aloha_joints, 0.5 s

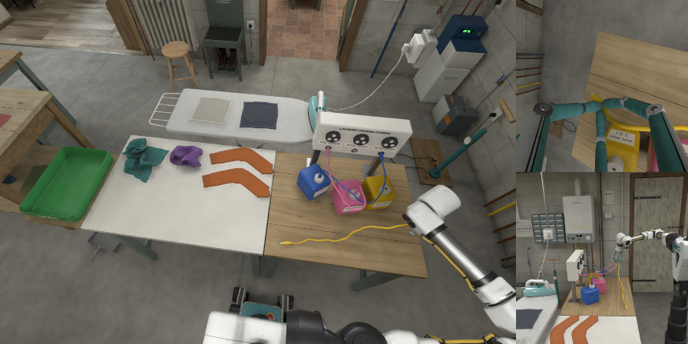R joints 81 87 -86 123 66 -91 -40, 453 -558 238, 12 -33 -94, 26 92 -29, 5, tips 0 -8 198, 9 3 199, -8 3 200. Torso joints 455. Base. Camera 44 -1 1146, 53 9 -85, 15 -99 -1
[1.409, 1.524, -1.499, 2.141, 1.158, -1.594, -0.702, 0.03, 0.000, -0.008, 0.198, 0.009, 0.003, 0.199, -0.008, 0.003, 0.200, 0.455, 0.000, 0.000, 0.000]

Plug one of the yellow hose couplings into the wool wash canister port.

[1.472, 1.330, -1.338, 1.628, 1.630, -1.447, -0.904, 0.00, 0.000, -0.007, 0.198, 0.001, 0.001, 0.197, 0.000, 0.000, 0.197, 0.455, 0.000, 0.000, 0.000]
